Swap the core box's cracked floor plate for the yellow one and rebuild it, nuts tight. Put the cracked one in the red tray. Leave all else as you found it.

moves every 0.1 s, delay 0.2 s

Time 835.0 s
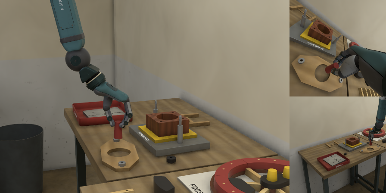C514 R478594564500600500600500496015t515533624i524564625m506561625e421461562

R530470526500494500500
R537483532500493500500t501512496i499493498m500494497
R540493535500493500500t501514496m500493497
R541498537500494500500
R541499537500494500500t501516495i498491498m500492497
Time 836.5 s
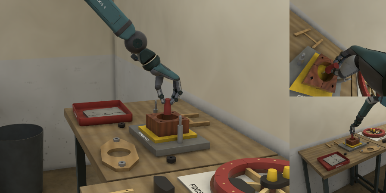C514 R520588600500600500598500517014t515533624i524564625m506561625e428476579

Rt501510497
R500502500
R499513500500499499500
R499525500
R500524500500499499500
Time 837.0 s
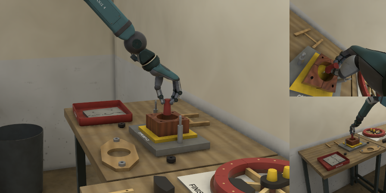C514 R520589600500600500598500518015t515532624i524564625m507561625e428477579

R500515500
R500509500
R499509500500500500500
R500506500
hold
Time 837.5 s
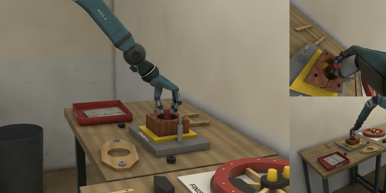C514 R519598600501600500598499519015t515532624i524564625m507561625e430483580

hold
hold
hold
R500507500
R500514500
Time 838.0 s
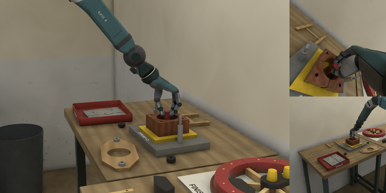C514 R519599600501600500598499519015t515532624i524564625m507561625e430484580

R500512500
hold
hold
hold
Rt500506498i499497499m500497498
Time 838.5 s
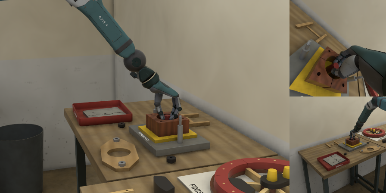C514 R519603600501600500598499519015t515532624i524564625m507561625e431488580

Rt499500500i500499500m500499500
Rt500498500i500502500m500502500
Rt500496500i500504500m500504500
Ri500504500m500504500
hold
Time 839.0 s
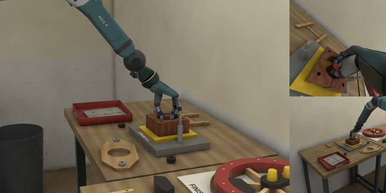C514 R519603600501600500598499519018t515530624i524565625m507562625e431488580

Rt500498500i500499500m500503500
Ri500499500
R500494500
R500484500
R500477500
R500476500
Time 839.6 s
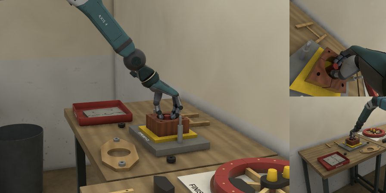C514 R519602600501600500598499519025t515527624i524567625m507567625e431487580

R500482500
R500491500
hold
hold
hold
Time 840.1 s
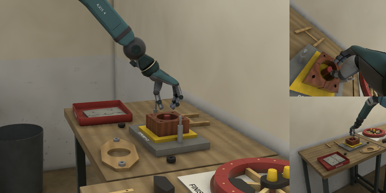C514 R519593600501600500598499519025t515527624i524567625m507567625e429480580

hold
R497495498
R494490495
R488491489499500500500
R481496483498500500500
R472499476498500499500
R464500470497500499500
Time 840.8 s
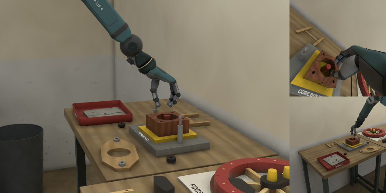C514 R516590597501600499598499519025t515527624i524567625m507567625e427476579

R460500466497501500500
R459500464496501500500
R460500464496501500500
R460502465496502500500
R461510466497502500500
